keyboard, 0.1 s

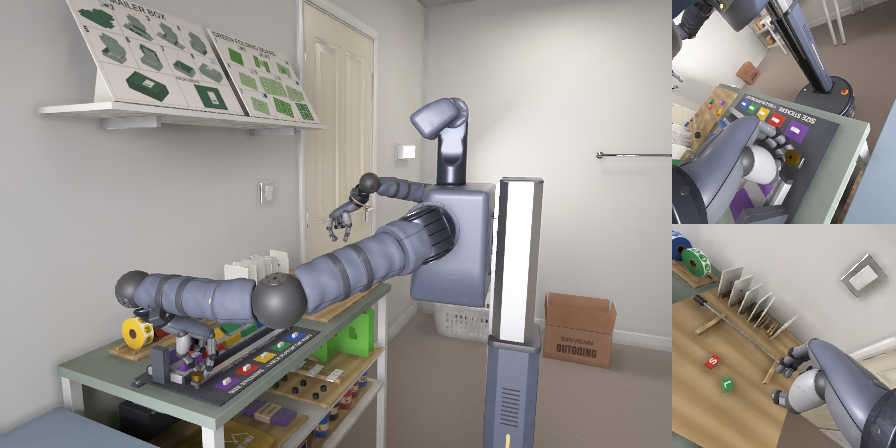R 13 302 1572, 0 100 0, -92 0 38, 24, tips 15 28 125, 24 66 126, 6 67 126, -10 40 66, -21 39 59. L -292 456 885, 1 100 1, -84 1 -54, 0, tips 6 -49 118, 24 -60 126, 6 -56 124, -10 -43 56, -22 -42 51. Base. Camera 492, 0 16 99, 100 0 0

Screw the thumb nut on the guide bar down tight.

L> thumb -2 13 5 index 1 -10 3 middle 0 -9 3 ring 0 0 3 little 0 1 3
